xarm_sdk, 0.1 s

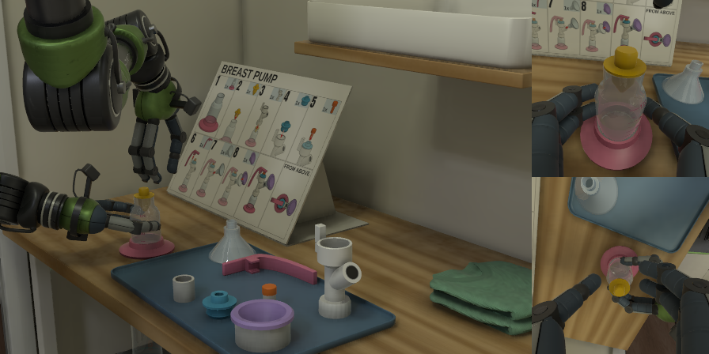R 547 87 953, 0 1 -100, -99 -16 0, 42, tips 0 -30 146, 12 29 147, -12 29 147. L 541 132 853, 92 -27 -29, -29 -96 -1, 43, tips 0 30 144, 12 -30 146, -12 -30 146. Base. Camera -460 -938 1334, 75 60 -27, 62 -79 -2
right.set_servo_cartesian([546.8, 86.8, 952.7, -179.9, 0.3, -80.8])
right.set_gripper_position(283)
right.move_thumb(0.0, -30.4, 145.9)
right.move_index(11.5, 28.7, 146.9)
right.move_middle(-11.5, 28.6, 147.0)
left.set_servo_cartesian([541.2, 132.0, 853.1, -178.6, -73.0, -17.9])
left.set_gripper_position(292)
left.move_thumb(0.0, 30.1, 144.3)
left.move_index(11.5, -30.3, 146.4)
left.move_middle(-11.5, -30.3, 146.4)
base.move(0.0, 0.0, 0.0)

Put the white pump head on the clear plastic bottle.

right.set_servo_cartesian([543.6, 4.5, 953.4, -180.5, 0.2, -88.6])
right.set_gripper_position(401)
right.move_thumb(0.0, -39.1, 145.7)
right.move_index(11.5, 37.8, 146.7)
right.move_middle(-11.5, 38.0, 146.8)
left.set_servo_cartesian([540.1, 131.7, 844.7, -179.5, -72.2, -17.0])
left.set_gripper_position(193)
left.move_thumb(0.0, -5.2, 129.2)
left.move_index(11.5, 0.3, 135.6)
left.move_middle(-11.5, 0.3, 135.6)
